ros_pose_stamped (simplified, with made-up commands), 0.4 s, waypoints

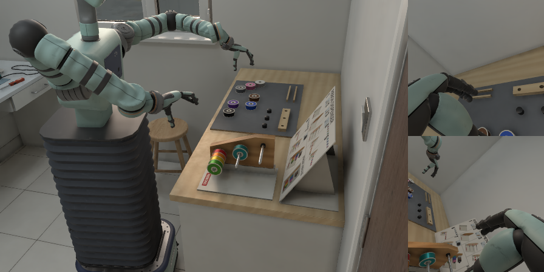R 398 -304 339, 35 36 -86, 61 61 50, 81, tips 13 -10 103, 18 89 104, 3 90 105. L 573 331 253, 17 -7 -98, -86 -50 -12, 74, tips 12 4 105, 18 -83 106, 3 -82 106. Base. Camera 593 -1346 875, -11 86 -51, 99 10 -5
right_pose: {position: {x: 0.3978, y: -0.3044, z: 0.3388}, orientation: {x: 0.371, y: 0.892, z: 0.241, w: 0.098}}
right_gripper: {position: 0.0806}
right_thumb: {thumb_x: 0.0127, thumb_y: -0.0104, thumb_z: 0.1033}
right_index: {index_x: 0.0178, index_y: 0.0890, index_z: 0.1043}
right_middle: {middle_x: 0.0034, middle_y: 0.0897, middle_z: 0.1053}
left_pose: {position: {x: 0.5728, y: 0.3314, z: 0.2532}, orientation: {x: -0.862, y: 0.499, z: -0.091, w: 0.014}}
left_gripper: {position: 0.0741}
left_thumb: {thumb_x: 0.0125, thumb_y: 0.0038, thumb_z: 0.1046}
left_index: {index_x: 0.0179, index_y: -0.0832, index_z: 0.1057}
left_middle: {middle_x: 0.0032, middle_y: -0.0824, middle_z: 0.1057}
base: {forward: 0.0000, left: 0.0000, turn_left: 0.000}

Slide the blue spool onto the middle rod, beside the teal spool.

right_pose: {position: {x: 0.3974, y: -0.3025, z: 0.3395}, orientation: {x: 0.371, y: 0.892, z: 0.240, w: 0.098}}
right_thumb: {thumb_x: 0.0126, thumb_y: -0.0103, thumb_z: 0.1033}
right_middle: {middle_x: 0.0034, middle_y: 0.0896, middle_z: 0.1053}
left_pose: {position: {x: 0.5812, y: 0.3903, z: 0.1355}, orientation: {x: -0.874, y: 0.401, z: -0.259, w: -0.088}}
left_gripper: {position: 0.0806}
left_thumb: {thumb_x: 0.0126, thumb_y: 0.0096, thumb_z: 0.1036}
left_index: {index_x: 0.0179, index_y: -0.0886, index_z: 0.1048}
left_middle: {middle_x: 0.0033, middle_y: -0.0884, middle_z: 0.1055}
